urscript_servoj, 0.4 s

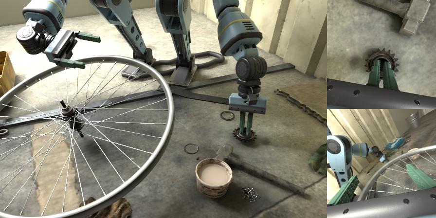R joints 39 14 -11 76 100 -87 84, 378 -93 257, -11 99 -7, 94 8 -32, 110. L joints 29 -5 36 73 18 -38 130, 307 425 32, 29 12 -95, -2 -99 -14, 9. Torso joints 22. Camera 1023 417 619, -74 -29 -60, -37 93 0
servoj([0.6864, 0.2485, -0.1969, 1.3209, 1.7521, -1.5170, 1.4649]) # right
rq_move(0) # right
servoj([0.5110, -0.0845, 0.6320, 1.2684, 0.3070, -0.6614, 2.2755]) # left
rq_move(234) # left
set_torso([0.022])

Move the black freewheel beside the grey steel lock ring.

servoj([0.5222, -0.0763, 0.6310, 1.2301, 0.3156, -0.6377, 2.2657]) # left
rq_move(251) # left
